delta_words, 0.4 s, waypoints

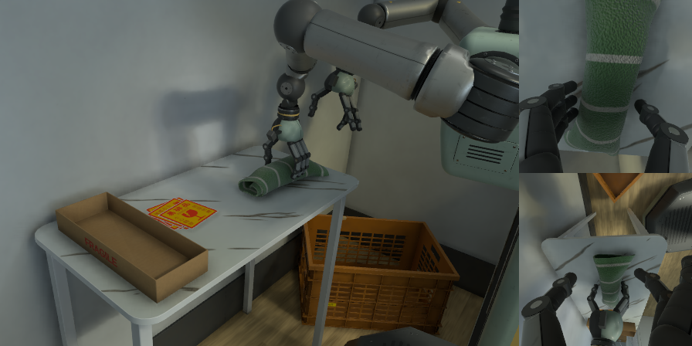R 228 362 1227, -26 96 -9, 76 15 -64, 86, tips 0 -53 145, 23 102 129, 0 51 147, -23 103 129. L 99 473 1093, 0 100 -1, -80 0 60, 87, tips 0 54 145, 23 -49 147, 0 -51 147, -23 -50 147. Base. Camera 516, 3 41 91, 100 -6 0

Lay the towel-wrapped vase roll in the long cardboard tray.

R right 0 tipaway 0 open 1t500501500i500500500m500500500r500500500 L down 1 close 17t500485500i500509500m500508500r500508500 B500500500
